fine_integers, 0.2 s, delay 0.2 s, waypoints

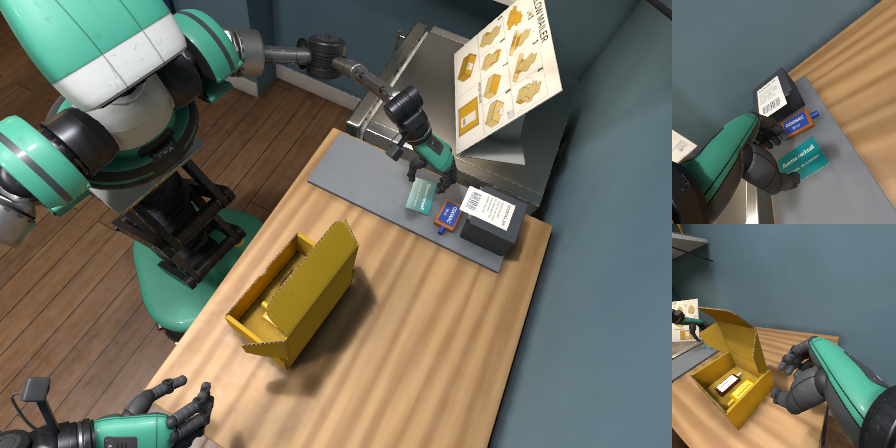R 551 -301 1045, -8 74 -66, 94 28 20, 28, tips 15 25 124, 21 68 125, 4 68 125, -12 69 122, -28 71 109. L 627 347 935, 0 1 -100, -97 -25 0, 52, tips 15 -13 125, 21 -81 125, 4 -81 125, -13 -81 122, -28 -83 110. Base. Camera 742 -258 1724, -24 42 -87, 80 59 6
55120,-30095,104541,-13820,-20411,-8480,2781,1488,2542,12397,2060,6832,12509,446,6814,12489,-1239,6866,12158,-2752,7105,10915,62682,34689,93477,-24787,19170,90,5240,1460,-1327,12465,2127,-8080,12519,364,-8054,12530,-1255,-8115,12189,-2780,-8301,10972,0,0,0

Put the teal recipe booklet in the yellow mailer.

55165,-30106,104488,-13818,-20409,-8483,2790,1499,2516,12432,2030,6830,12536,449,6769,12497,-1237,6869,12155,-2748,7120,10916,63149,33118,91327,-24820,19116,89,6398,1453,-586,12469,2129,-8796,12524,362,-8778,12533,-1257,-8834,12194,-2780,-9010,10863,33,32,-5
